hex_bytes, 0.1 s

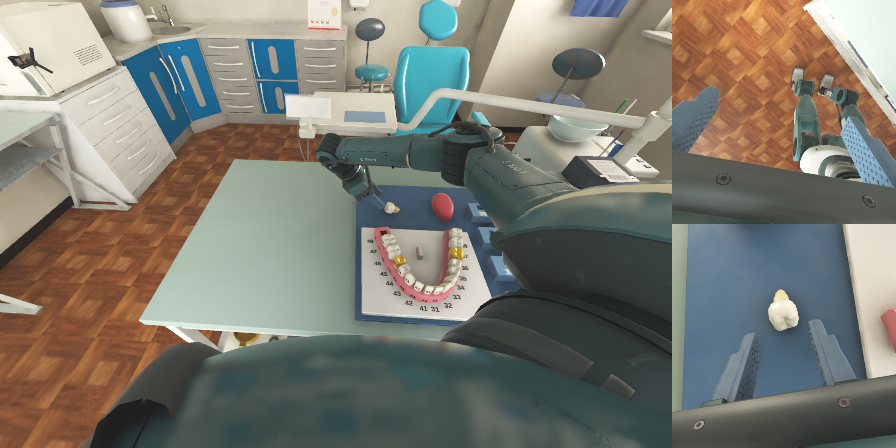R 123 479 527, 64 76 2, 4 0 -100, 44. L -444 70 47, 0 100 0, 86 0 50, 110. Base. Head -30 48. Camera 540, 0 74 67, 100 0 0

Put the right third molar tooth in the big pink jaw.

8068038287F68037F7995800800800800800800000800800800800800
